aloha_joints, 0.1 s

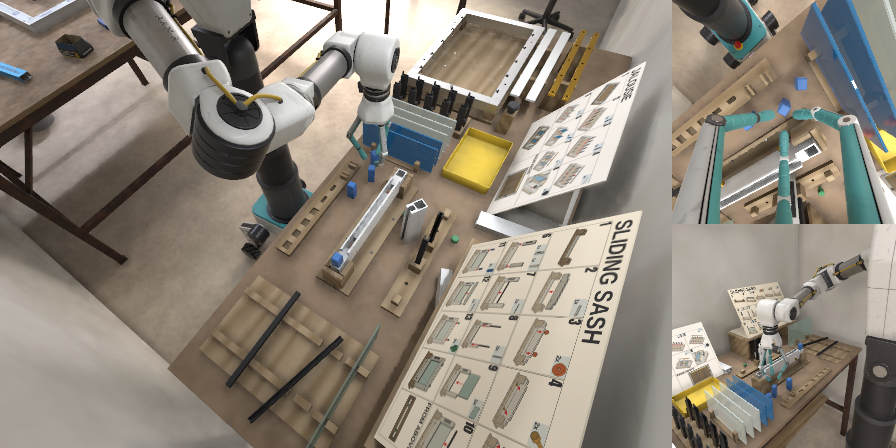R joints 69 26 -104 118 62 -80 76, 404 11 908, 0 -1 -100, 93 36 -1, 32, tips 0 -22 199, 19 11 199, -19 11 199. Torso joints 529. Base. Camera 668 -545 1590, -31 40 -86, 86 51 -7
[1.197, 0.447, -1.816, 2.059, 1.076, -1.402, 1.326, 0.18, 0.000, -0.022, 0.199, 0.019, 0.011, 0.199, -0.019, 0.011, 0.199, 0.529, 0.000, 0.000, 0.000]

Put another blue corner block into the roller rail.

[1.171, 0.450, -1.828, 2.038, 1.042, -1.373, 1.314, 0.18, 0.000, -0.022, 0.199, 0.020, 0.011, 0.199, -0.019, 0.011, 0.199, 0.529, 0.000, 0.000, 0.000]
